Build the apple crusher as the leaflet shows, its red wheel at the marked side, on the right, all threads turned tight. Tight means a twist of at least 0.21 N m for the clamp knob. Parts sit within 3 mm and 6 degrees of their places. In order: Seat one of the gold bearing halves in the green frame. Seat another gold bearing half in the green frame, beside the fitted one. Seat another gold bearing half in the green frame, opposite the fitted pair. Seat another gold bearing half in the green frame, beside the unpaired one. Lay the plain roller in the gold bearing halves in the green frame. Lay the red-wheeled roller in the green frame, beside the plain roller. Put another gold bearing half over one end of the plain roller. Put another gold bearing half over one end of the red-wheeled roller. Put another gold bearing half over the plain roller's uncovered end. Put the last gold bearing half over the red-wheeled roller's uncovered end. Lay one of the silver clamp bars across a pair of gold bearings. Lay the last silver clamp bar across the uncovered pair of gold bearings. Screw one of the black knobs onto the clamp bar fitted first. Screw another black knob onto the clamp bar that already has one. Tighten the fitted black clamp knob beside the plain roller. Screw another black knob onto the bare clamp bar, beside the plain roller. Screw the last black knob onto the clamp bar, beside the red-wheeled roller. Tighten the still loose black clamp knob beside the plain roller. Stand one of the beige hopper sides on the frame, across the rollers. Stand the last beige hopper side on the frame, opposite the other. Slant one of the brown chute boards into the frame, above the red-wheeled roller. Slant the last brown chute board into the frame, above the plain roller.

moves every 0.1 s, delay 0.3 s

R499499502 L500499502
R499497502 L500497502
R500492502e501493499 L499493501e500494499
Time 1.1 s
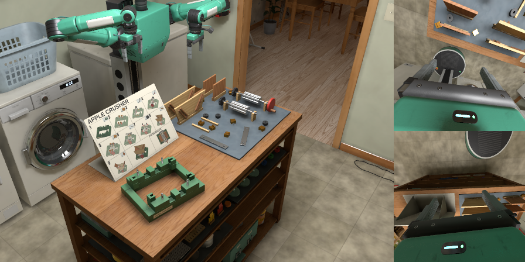C536 R419704696500600500552500586110e328669700 L498724749500600500448500414110e536678834

R500486502e501486499 L499486501e500487498
R499480502e501480499 L499480502e500481499
R499476502e501478499 L499476502e500479499
R499470501e502474500 L500471502e499476499
R500471501e502474500 L500471502e499476499
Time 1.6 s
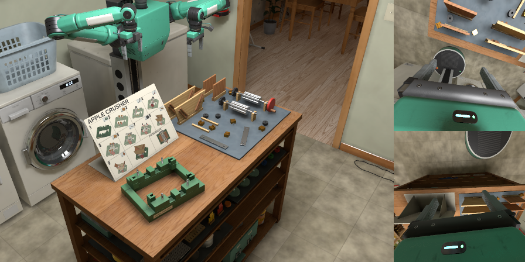C536 R419699696500600500552500586110e328664700 L498719749500600500448500414110e536673834

R500475502e502477499 L500475502e499478499
R500478502e501479499 L500478501e499479499
R499480501e501480499 L500480501e500481498
R499479501e501479499 L499479502e500480499
R500478502e501479499 L499478502e500479499
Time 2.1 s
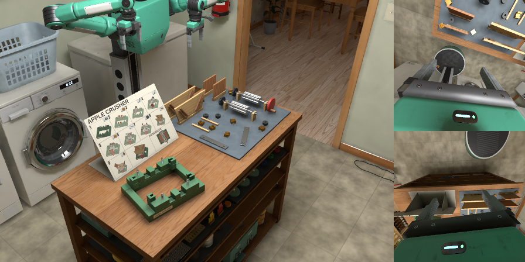C536 R419686696500600500552500586110e328652700 L498705749500600500448500414110e536660834

R500478503e502479499 L499478502e500480499
R499479502e501479499 L500479502e500481498
R499479502e501479499 L500479502e500480498
R500478501e501479499 L500478501e500479499
R500477502e502479499 L499478501e499479499
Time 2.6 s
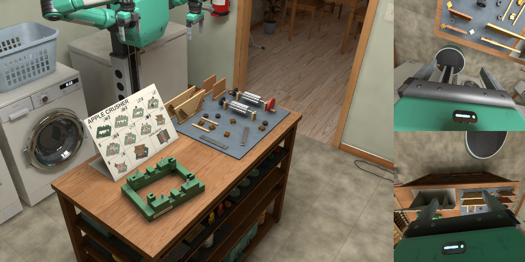C536 R419675696500600500552500586110e328641700 L498694749500600500448500414110e536649834

R499479502e501480499 L499480502e500481499
R499483502e500482498 L499483502e501483499
R499490502e501487497 L500489502e501488499
hold
hold
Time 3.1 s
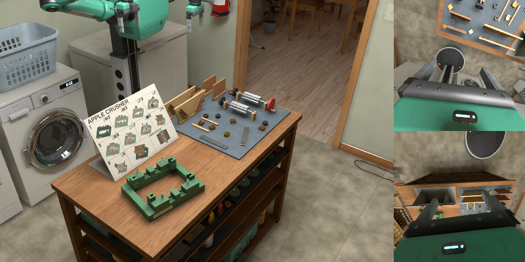C536 R419665696500600500552500586110e328630700 L498684749500600500448500414110e536639834

hold
hold
hold
L499499502 B500499501
B499494506
B498486515
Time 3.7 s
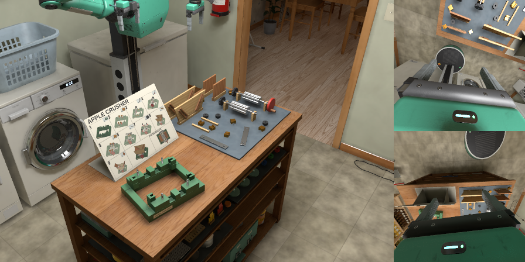C536 R419664696500600500552500586110e328629700 L498683749500600500448500414110e536637834

R499499500 B497477525
B496468533
B495461541
B494454548
B494448554
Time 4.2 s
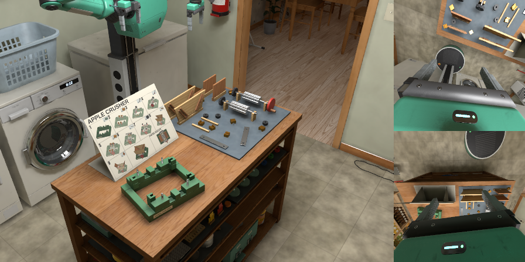C536 R422664692500600500547500588110e331629688 L498683749500600499453499412110e530637835

B493443560
B493439565
B493436567
B494433569
B494434570
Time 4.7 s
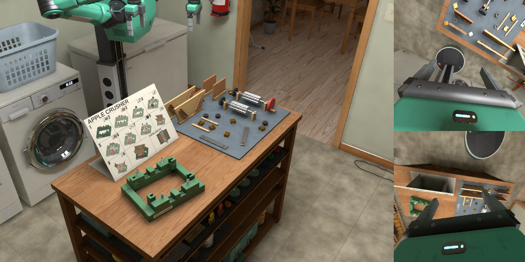C536 R433664675500600500529500596110e346629654 L497683746500600500470500405110e512637838

B493435569
B493436567
B493438565
B494443561
B494448554
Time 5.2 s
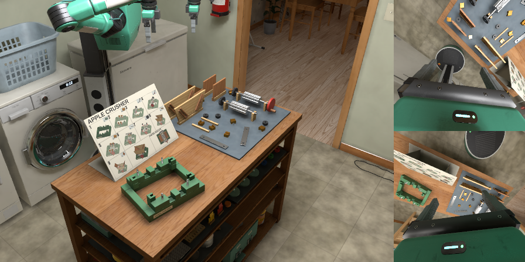C536 R453664658500600500505500600110e374629616 L497684743500600500495500400110e488637836

B495453548
B495461541
B496469534
B496477525
B498485516
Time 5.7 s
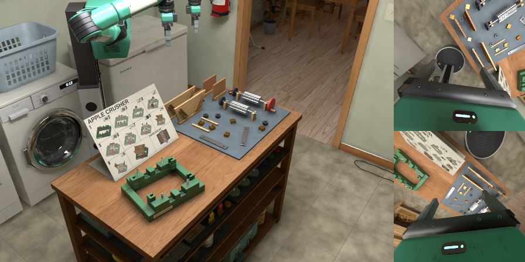C536 R471664648500600500485500599110e401628593 L497684740500600500515500401110e471637830

hold
hold
hold
hold
hold
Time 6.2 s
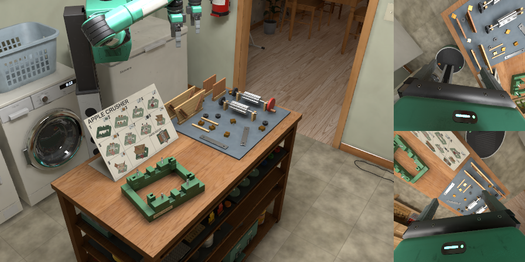C536 R477664646500600500478500598110e409628587 L498683740500600500521500402110e467637828

hold
R498490500
R499482501500501500500
R499484500499504500500
R500494496499507500500
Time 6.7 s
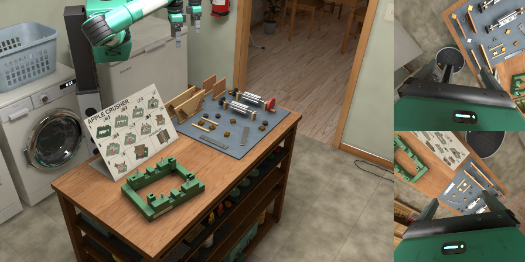C536 R477664647500600500478500598110e408628588 L498683740500600500521500402110e467637828

R501511491500512500500
R502526486501516500500e494513494
R504541481500521500500e490513494
R504550478499526500500e487509496
R504554478499528499500e487504498
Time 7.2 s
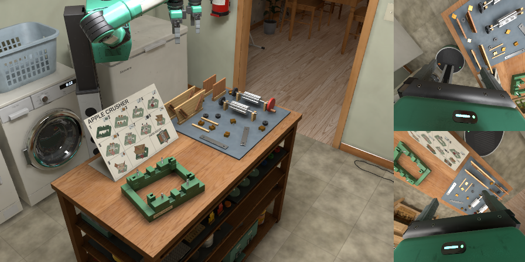C536 R478662644500600500492500600110e406629587 L498683740500600500521500402110e467637828

R504555479500527499500e490499501
R503552484500521500500
R502548489499515500500
R501542494499508499500
R499536497500504499500
